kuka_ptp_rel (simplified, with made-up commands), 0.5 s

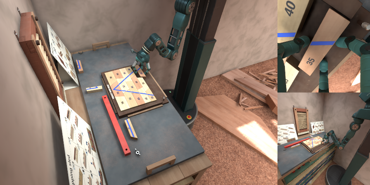R joints -20 6 137 -14 -98 -168, 415 88 55, 10 0 -99, -99 0 -10, 55, tips 0 -38 153, 29 17 152, -30 17 152. Torso joints 665. Base. Camera 815 1003 872, -27 -64 -72, -92 38 1

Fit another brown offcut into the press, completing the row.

PTP_REL {A1 -4.44, A2 -9.47, A3 5.70, A4 -6.57, A5 15.52, A6 3.92}
GRIP(57.4)
SET_index({index_x 0.9, index_y 1.1, index_z 0.7})
